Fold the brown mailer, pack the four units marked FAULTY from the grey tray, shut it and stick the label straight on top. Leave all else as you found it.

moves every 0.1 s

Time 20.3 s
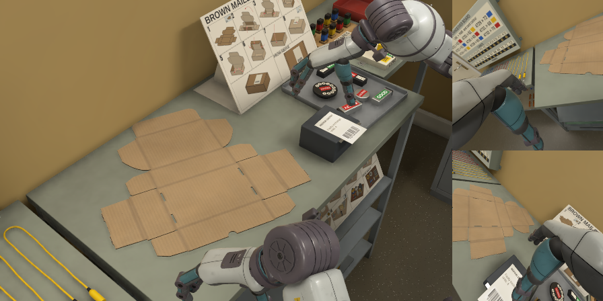C543 R562697515500600500405500533119t521486652i530630654m506630655e662703568 L501706374500600500595500468119t522514652i530370654m506370654e563709273

hold
R500498500 L500498500
R500493500e503490501 L500494500e500498503
R501487500e505482501 L500487500e500494504
R501480500e506475501 L501481500e501488504
R501477500e504474500 L501476500e500485505
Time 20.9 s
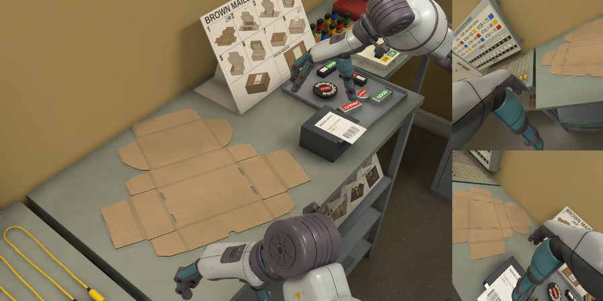C543 R562692515500600500406500533119t521486652i530630654m506630655e663697569 L501701374500600500595500468119t522514652i530370654m506370654e563707274

R500472500500500501500e502471500 L500471500e499482506
R500472500e501472500 L500471500e499481506
R500475500e501474499 L500475500500500501500e500481504
R500478500e502476499 L500479500e501482502
R500481500e502479499 L500481500e501483502
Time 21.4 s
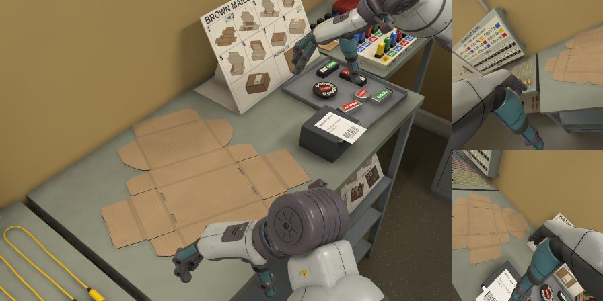C543 R562679515500600500406500533119t521486652i530630654m506630655e664683568 L501688374499600500595501468119t522514652i530370654m506370654e563698276

R500480500e502479499 L500481500e501483503
R500479500e501478499 L500479500e501481503
R500477500e501476499 L500477500e500480503
R500478500e501477499 L500477500e500480503
R500479500e502477499 L500479500e501481502
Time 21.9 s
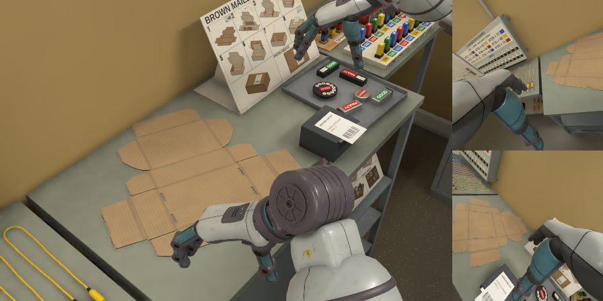C543 R562668515500600500406499533119t521486652i530630654m506630655e664672568 L501677374499600500595501468119t522514652i530370654m506370654e563688278

R500479500e502477499 L500479500e501481502
R500479500e502477499 L500479500e501481502
R500479500e502477499 L500478500e501480502
R500479500e503477499 L500479500e502480502
R500476500e503475499 L500477500e502479503
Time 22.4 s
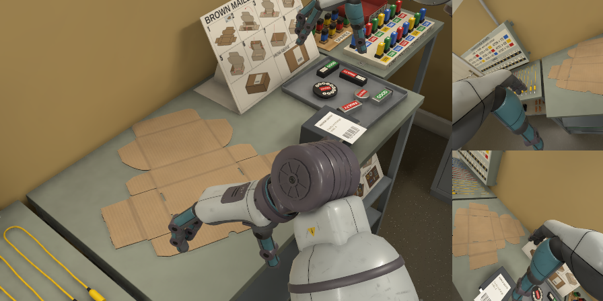C543 R562659515500600500405500533119t521486652i530630654m506630655e665661568 L501668374499600500595501468119t522514652i530370654m506370654e564679279

R500476500e503474499 L500477500e502478503
R500479500e504475499 L500478500e503479502
R500482500e505476498 L500482500e504480502
R499485500e507476498 L499485500e506481501
R499490500e507480499 L499491500500500499500e506486501
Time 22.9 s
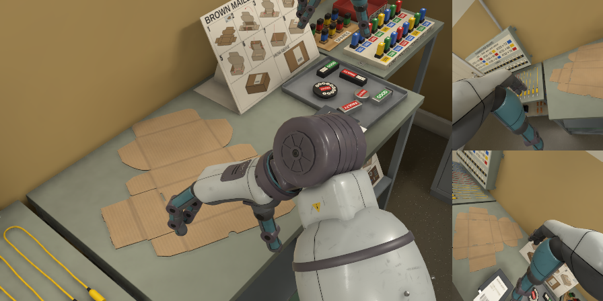C543 R562647515500600500405499533119t521486652i530630654m506630655e667648567 L501656374499600500595501468119t522514652i530370654m506370654e566668280

R500498500500500499500 L500498500e503495502
R500501500 L500503501
L500501501
hold
R500498500
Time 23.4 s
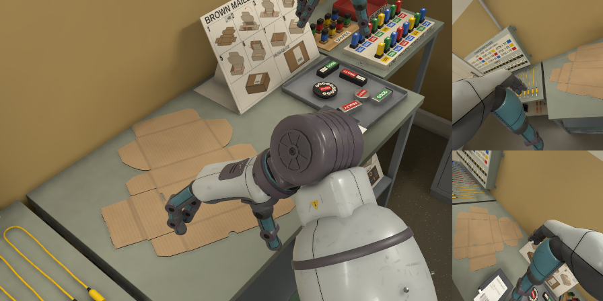C543 R561647515501600500405501533119t521486652i530630654m506630655e668646567 L501656374500600500595500468119t522514652i530370654m506370654e566668280

hold
hold
B501503497
B503508493
B506514488
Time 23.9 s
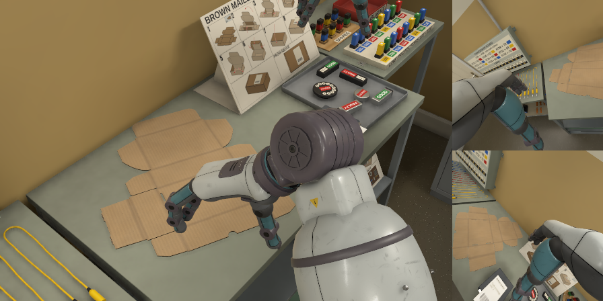C543 R562647515500600500406500533119t521486652i530630654m506630655e669646566 L501656375500600500594500467119t522514652i530370654m506370654e565667280

B508519484
B510524479
B512528475
B513531472
B514534470
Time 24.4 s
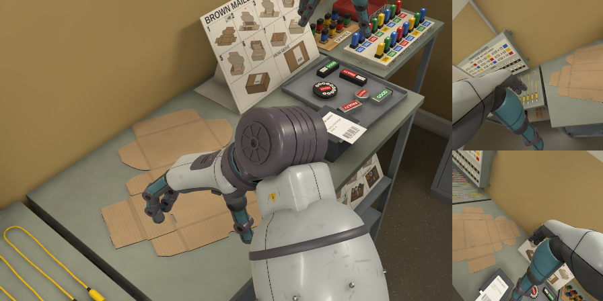C543 R562647514500600500408500540119t521486652i530630654m506630655e673646557 L491656379500600500592500460119t522514652i530370654m506370654e548667280

B516536468
B517538466
B517540465
B517540464
B518540464
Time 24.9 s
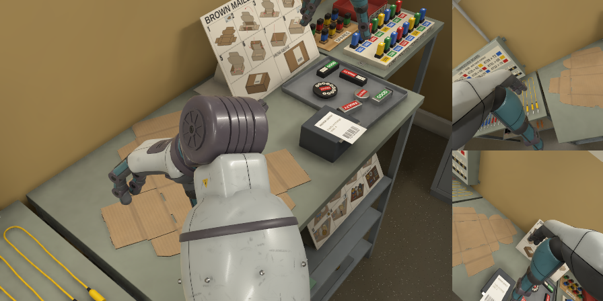C543 R562647513500600500414500551119t521486652i530630654m506630655e678646543 L475656387500600500586500450119t522514652i530370654m506370654e521667282

B518539465
B517538467
B515536469
L500500500 B514533471
B512530473
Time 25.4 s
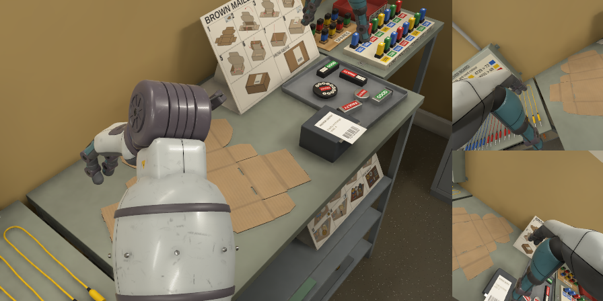C543 R562647512501600500420500560119t521486652i530630654m506630655e680646528 L462656396500600500580500440119t522514652i530370654m506370654e495667287

B511526477
B509522481
B507517485
B505512489
B503506494
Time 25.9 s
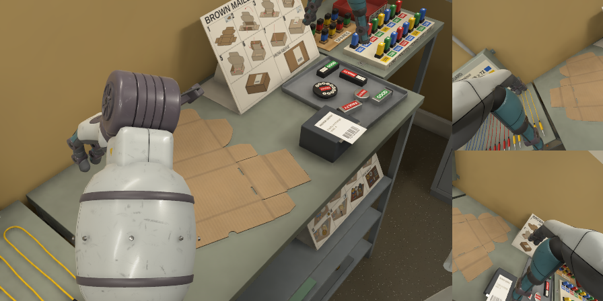C543 R563647511501600500424500565119t521486652i530630654m506630655e681646520 L455656402500600500576500435119t522514652i530370654m506370654e481667291

hold
hold
hold
hold
hold
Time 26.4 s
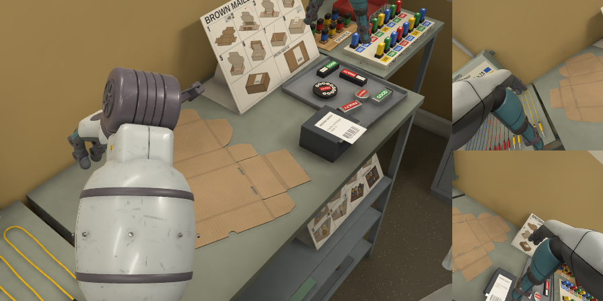C543 R563647511501600500424500565119t521486652i530630654m506630655e682646520 L455656403500600500576500435119t522514652i530370654m506370654e481667292

hold
Li499500500m500506500
Li496500500m500535495
Li494500499m501565470
Li494500499m502561449
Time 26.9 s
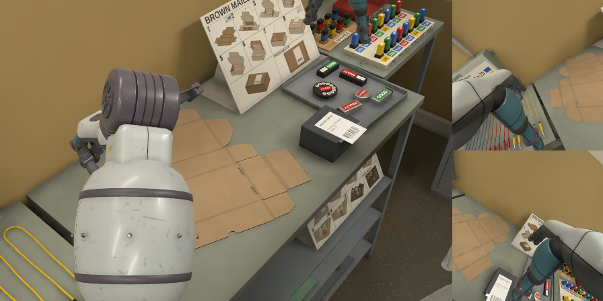C543 R563647511501600500424500565119t521486652i530630654m506630655e681646520 L455656403500600500576500435102t522514652i526371653m506411646e481667292

Li496500499m503534449
Lm502511470
hold
Lm500501496
hold
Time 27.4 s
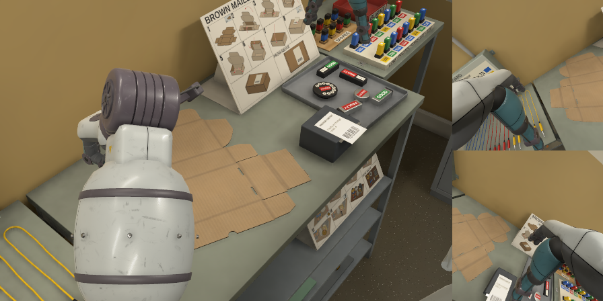C543 R563647511501600500424500565119t521486652i530630654m506630655e681646520 L455656403500600500576500435085t522514652i522371652m508446593e481667292

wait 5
Rm500499500
Ri497500500m500482500
Ri494500500m500450485
Ri493500499m502434457
Ri495500499m503449443
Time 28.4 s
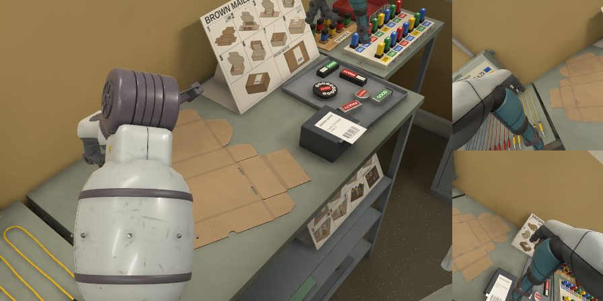C543 R563647511501600500424500565091t521486652i523629653m507566624e681646520 L455656403500600500576500435085t522514652i522371652m508446593e481667292

Rm503478458
hold
Rm500499494
hold
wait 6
R499502498499500500500
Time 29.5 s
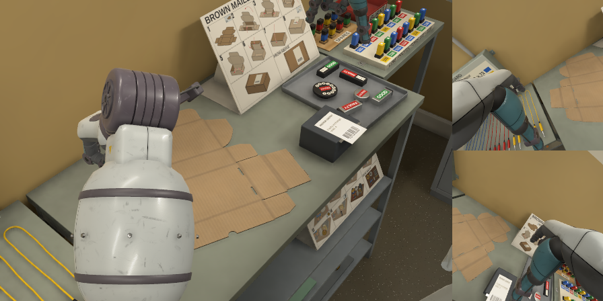C543 R563647511501600500424500565085t521486652i522629653m508554593e681646520 L455656403500600500576500435085t522514652i522371652m508446593e481667292

R496504496497499501500
R493508492495498501500
R491510489493497501500
R488513485491496502500
R486515482488495503500e498509499
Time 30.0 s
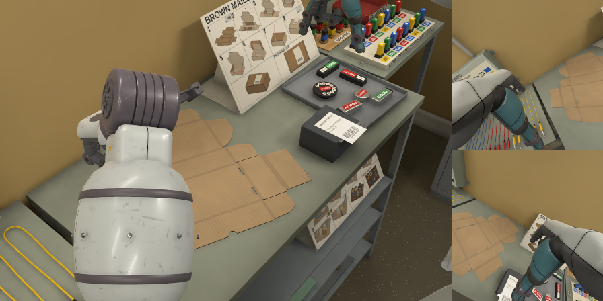C543 R559652505499599489421506561085t521486652i522629653m508554593e680649520 L455656403500600500576500435085t522514652i522371652m508446593e481667292

R484518477486495503500e497510499
R483519473483495503500e495513498
R481518469481495504500e493516497
R480518466478495504500e494518497
R480518463476495505500e494521496
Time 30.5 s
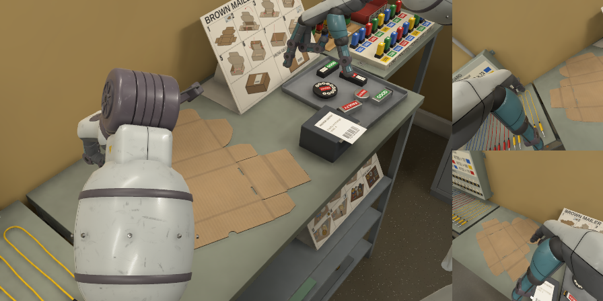C543 R550660489496591458416519550085t521486652i522629653m508554593e677655519 L455656403500600500576500435085t522514652i522371652m508446593e481667292

R479516461473496505500e494523495
R479512460470497505500e494525493
R479508460467498505500e494527492
R479505461465500505500e494529490
R478502464463502504500e495531489
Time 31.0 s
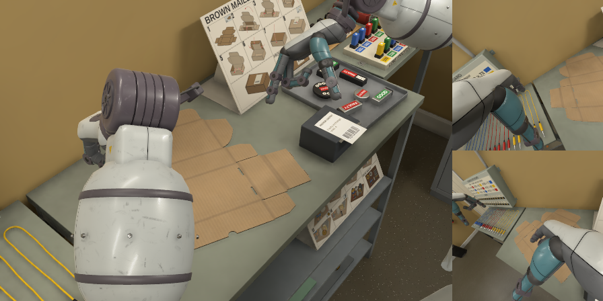C543 R539664467492557418412535532085t521486652i522629653m508554593e673668515 L455656403500600500576500435085t522514652i522371652m508446593e481668292

R477497469460504504500e495532487
R476496476458506502500e497535485
R476494485456508501500e498536483
R475495495455510500500e499537481
R474499506453512498500e500538478
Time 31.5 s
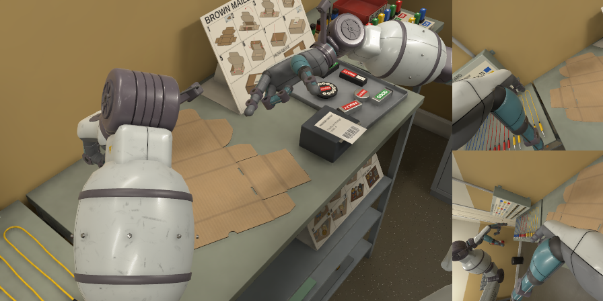C543 R526658458480489403414550512085t521486652i522629653m508554593e671684508 L455656403500600500576500435085t522514652i522371652m508446593e481667292

R472505517451513496500e501539476
R472514528450515493500e502539473
R472527537449517491500e504539471
R473532543448518488500e505536470
R473523542448517487500e499528477
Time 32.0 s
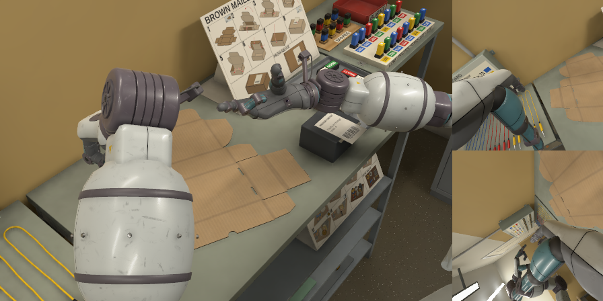C543 R511665476452427451422561485085t521486652i522629653m508554593e672703495 L455656403500600500576500435085t522514652i522371652m508446593e481667292

R473499535451513488500e491515489
R472481526453510489500e484504499
R474476520454507490500e481497504
R476483514453506489500
R479492510454504488500
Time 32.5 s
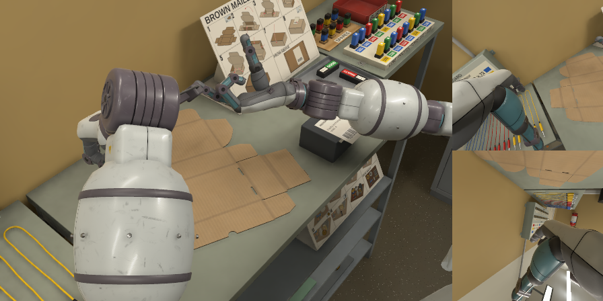C543 R497658490435427521429549449085t521486652i522629653m508554593e664706493 L455656403500600500576500435085t522514652i522371652m508446593e481667292

R481499504454503487500
R483505500455503486500e479494506
R485509499457503486500e478492507
R485512501458504485500e476491508
R485517501460504484500e473491507
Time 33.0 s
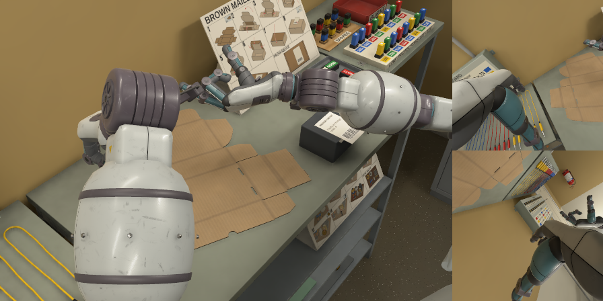C543 R489664493426478563433517427085t521486652i522629653m508554593e654704495 L455656403500600500576500435085t522514652i522371652m508446593e481667292

R486519500463503482500e472491506
R488523497466502482500e474492504
R490524493469501482500e474493502
R492523490471500482500e475493501
R494521486474498482500e476494501
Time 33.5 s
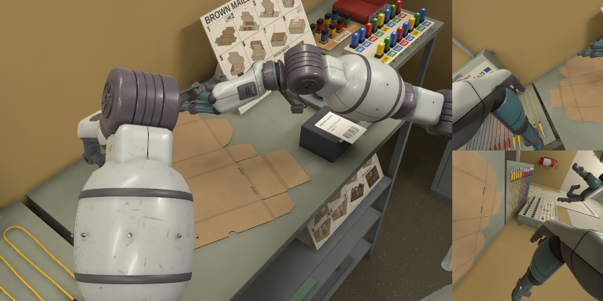C543 R484678490430537561434497425085t521486652i522629653m508554593e641701497 L455656403500600500576500435085t522514652i522371652m508446593e481667292

R497520484475498482500e478494501
R503522487474500482500e482494501
R513526497471504479500e490494502
R523531507469509477500e498495503
R529531511470512477500
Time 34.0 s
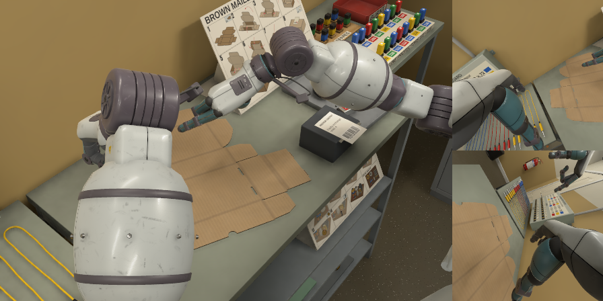C543 R491693486454581535426486434085t521486652i522629653m508554593e634698497 L455656403500600500576500435085t522514652i522371652m508446593e481667292

R531527512472513479500
R530522509475512480500
R528516508478511481500
R526512505480510483500
R524509505482510484500
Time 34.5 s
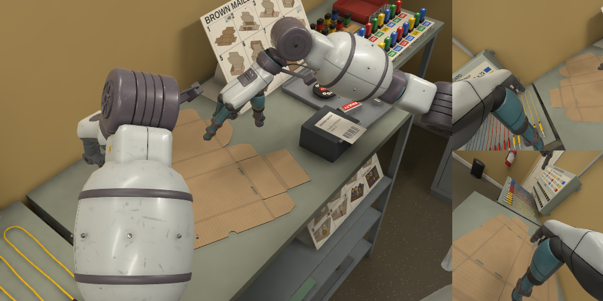C543 R506703489487599504411490456085t521486652i522629653m508554593e637697498 L455656403500600500576500435085t522514652i522371652m508446593e481667292

R522507504485508486500
R519504503487507488500
R516503501489506490500
R513501501491505491500
R510501501494503493500
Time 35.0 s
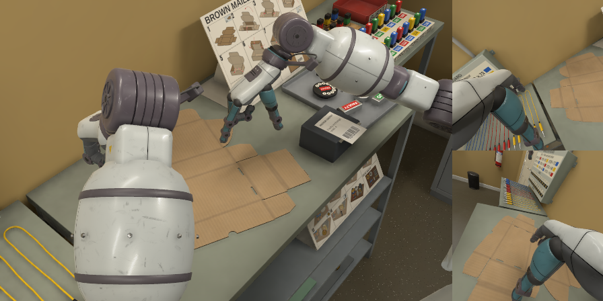C543 R516705489505599485406500467085t521486652i522629653m508554593e639696499 L455656403500600500576500435085t522514652i522371652m508446593e481667292

R507500501495502495500
R504501501497502497500
R502500501
R501500500500500499500
hold
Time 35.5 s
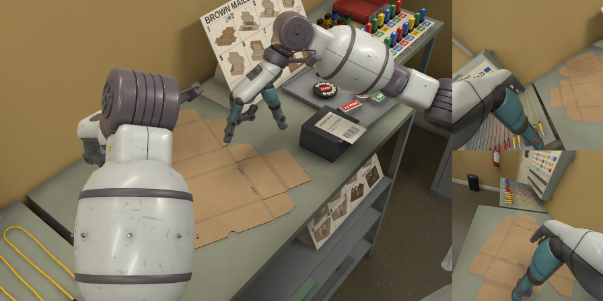C543 R517705489509598481405502468085t521486652i522629653m508554593e639696500 L455656403500600500576500435085t522514652i522371652m508446593e481667292

hold
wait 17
R491504498 L507507505t500498500i499510502
R481510495 L515515511501500501500t500495501i499513502
R473525493 L526527520502500503500t500492501i500514501
R472538493 L534535526503500504500t500491501i500512501
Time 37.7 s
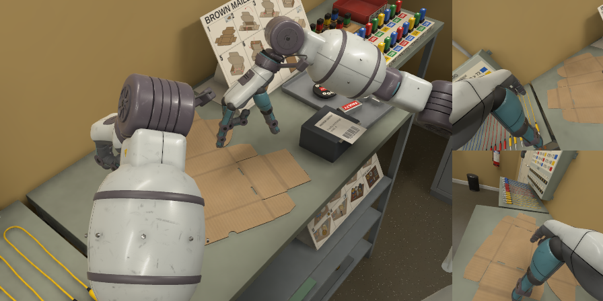C543 R511709488509598481405502468085t521486652i522629653m508554593e634697498 L460661407498600502576503435073t522509653i521384654m508446593e482671293

R476545494 L540540531503500504500t500490500i500511500
R482541496 L542541532504500503500t500490500i500511496
R489531498 L542541532504501503500t500489500i501510490
R493521498 L542541531503501504500t499490500i500504494
R496510499 L542541531503500504500t500490496i500501495
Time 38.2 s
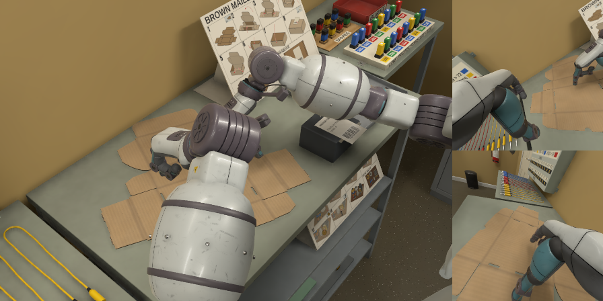C543 R503727486509598481405503468085t521486652i522629653m508554593e629702492 L480681423492599507575511435048t521492653i522401647m508446593e487686302

L543542531503500504500t501490490e515531522
L542542531504500504500t501495500i501506498m500500499e517530522
L542541531504501504500t499504504i500500499m500500501
L541543530503501503500t499501500i500499500m500500501
L539545529503501503500t500496494i500499500
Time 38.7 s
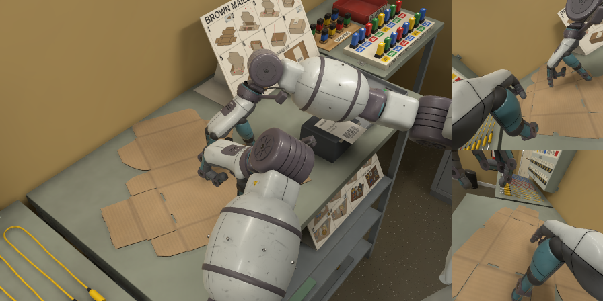C543 R503728486509598481405502468085t521486652i522629653m508554593e629703492 L500702439485598513574520436042t522486651i522403644m508446593e496702314

L537547527503500503500t500491494i501506499m500500497e525530517
L535548525503500504500t500500496i500499500m500500499e524527514
L530545522503500503500t500502497e523524511
L525539518503501502500m500500501e521520508
L518529513502500501500m500500501e515514505
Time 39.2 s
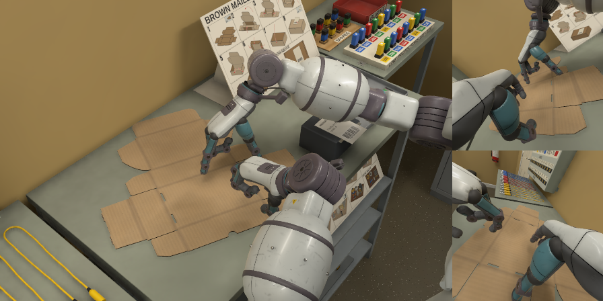C543 R503728486509598481405502468085t521486652i522629653m508554593e629703492 L516724451480597517573526437038t522482644i522402645m508446592e507715321

L512519508501500501500
L505509504
hold
hold
L500500500
hold
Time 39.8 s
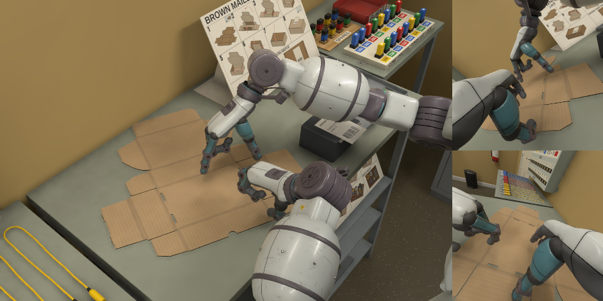C543 R503728486509598481405502468085t521486652i522629653m508554593e629703492 L519729453479596518573527437038t522482643i522402645m508446593e510717322

hold
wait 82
R500507499
R500514499
R500519499
R500518500
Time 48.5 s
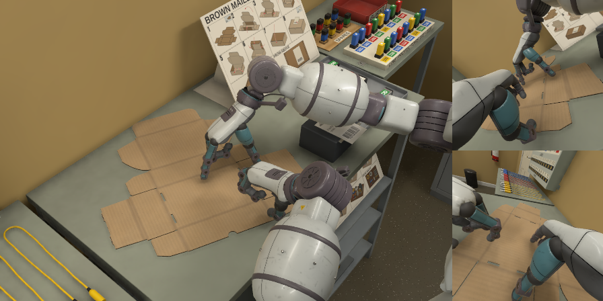C543 R502733485509598481405502468085t521486652i522629653m508554593e629704491 L519729453479596518573527437038t522482643i522402645m508446593e510717322

R500516500
R501512499500499500500
R502510497500496500500
R503509496500493499500
R501508496501491498500
